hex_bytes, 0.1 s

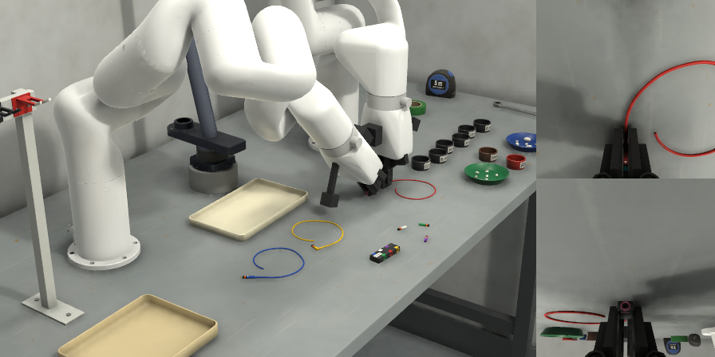R 185 728 1597, 43 77 47, -74 1 67, 11. L 219 731 1635, 1 100 1, 74 0 -67, 4. Camera 758, -1 41 91, 100 2 0

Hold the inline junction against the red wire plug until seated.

81D7F87F77F5809806FFF80A7EF80C80E8077FAFFF
